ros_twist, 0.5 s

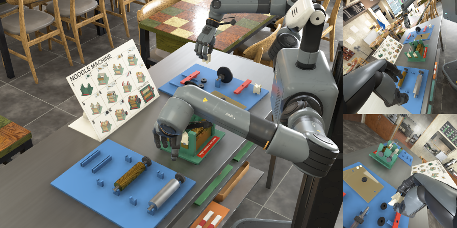R 386 -508 186, -1 -1 -100, 55 84 -1, 19, tips 16 30 123, 25 65 124, 6 65 124, -14 59 121. L 469 360 342, -1 0 -100, -34 94 0, 41, tips 16 -18 124, 26 -75 125, 6 -76 124, -15 -75 121. Base. Camera 376 1322 1172, 8 -80 -59, -100 -10 0

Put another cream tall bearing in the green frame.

right_twist: {linear: {x: -0.007, y: 0.119, z: 0.021}, angular: {x: 0.00, y: 0.00, z: 1.04}}
right_gripper: {position: 0.004}
right_thumb: {thumb_x: 0.000, thumb_y: 0.000, thumb_z: 0.000}
right_index: {index_x: 0.000, index_y: 0.000, index_z: 0.000}
right_middle: {middle_x: 0.000, middle_y: 0.000, middle_z: 0.000}
right_ring: {ring_x: 0.000, ring_y: 0.000, ring_z: 0.000}
left_twist: {linear: {x: 0.000, y: 0.000, z: 0.000}, angular: {x: 0.00, y: 0.00, z: 0.00}}
left_gripper: {position: 0.041}
left_thumb: {thumb_x: 0.000, thumb_y: 0.000, thumb_z: 0.000}
left_index: {index_x: 0.000, index_y: 0.000, index_z: 0.000}
left_middle: {middle_x: 0.000, middle_y: 0.000, middle_z: 0.000}
left_ring: {ring_x: 0.000, ring_y: 0.000, ring_z: 0.000}
cmd_vel: {linear: {x: 0.000, y: 0.000}, angular: {z: 0.000}}
